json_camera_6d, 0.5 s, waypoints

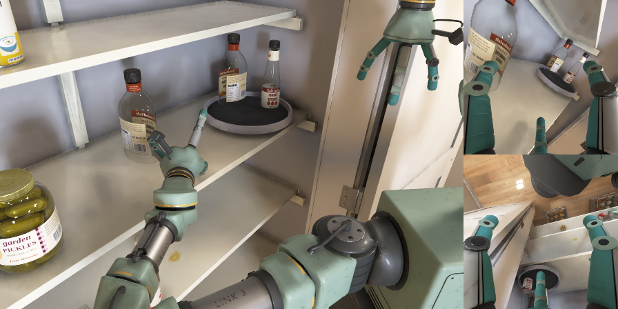R 339 -144 737, -2 86 51, -99 4 -10, 142, tips 0 -82 147, 71 41 147, -71 41 147. L -109 -33 851, -2 -54 84, 52 -73 -45, 142, tips 0 82 147, 71 -41 147, -71 -41 146. Camera 509, 2 -86 -51
{"right": {"position": [0.339, -0.144, 0.737], "rotation": [0.108, 0.511, -0.853, -0.994, 0.038, -0.103], "gripper": 0.142, "thumb": [0.000, -0.082, 0.147], "index": [0.071, 0.041, 0.147], "middle": [-0.071, 0.041, 0.147]}, "left": {"position": [-0.109, -0.033, 0.851], "rotation": [-0.854, -0.429, -0.295, 0.520, -0.728, -0.448], "gripper": 0.142, "thumb": [0.000, 0.082, 0.147], "index": [0.071, -0.041, 0.147], "middle": [-0.071, -0.041, 0.146]}}

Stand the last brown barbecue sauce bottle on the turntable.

{"right": {"position": [0.338, -0.145, 0.738], "rotation": [0.108, 0.511, -0.853, -0.994, 0.037, -0.104], "gripper": 0.142, "thumb": [0.000, -0.082, 0.147], "index": [0.071, 0.041, 0.147], "middle": [-0.071, 0.041, 0.147]}, "left": {"position": [-0.181, -0.028, 0.843], "rotation": [-0.805, -0.290, -0.518, 0.488, -0.820, -0.299], "gripper": 0.142, "thumb": [0.000, 0.082, 0.147], "index": [0.072, -0.040, 0.147], "middle": [-0.071, -0.040, 0.147]}}
